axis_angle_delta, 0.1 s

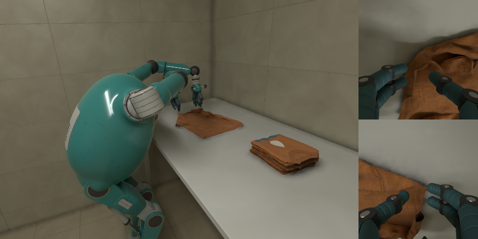R 426 301 63, 23 6 -97, 0 100 7, 26, tips 0 -22 146, 12 21 146, -12 21 146. L 589 287 69, 4 -14 -99, -1 -99 14, 32, tips 0 25 146, 12 -24 147, -12 -24 147. Base. Camera -102 -993 490, 36 87 -34, 91 -40 -5

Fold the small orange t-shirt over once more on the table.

right position: 0.0 0.0 1.1; gripper: 2.6; thumb: 0.0 0.0 0.0; index: 0.0 0.0 0.0; middle: 0.0 0.0 0.0
left position: 0.0 0.2 1.2; rotation: 0.95 0.08 0.30 0.6; gripper: 3.2; thumb: 0.0 0.0 0.0; index: 0.0 0.0 0.0; middle: 0.0 0.0 0.0
base: 0.0 0.0 0.0
